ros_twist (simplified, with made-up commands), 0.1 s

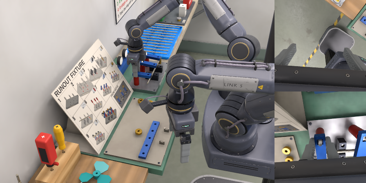R 519 -209 885, 0 0 -100, -3 -100 0, 23. L 209 415 1110, 0 0 -100, 42 -91 0, 110. Base. Camera 102 1078 1775, 25 -76 -59, -96 -28 -4

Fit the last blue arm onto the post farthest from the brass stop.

right_twist: {linear: {x: 0.002, y: -0.001, z: 0.006}, angular: {x: 0.00, y: 0.00, z: 0.00}}
right_gripper: {position: 0.038}
left_twist: {linear: {x: 0.000, y: 0.000, z: 0.000}, angular: {x: 0.00, y: 0.00, z: 0.00}}
left_gripper: {position: 0.110}
cmd_vel: {linear: {x: 0.000, y: 0.000}, angular: {z: 0.00}}
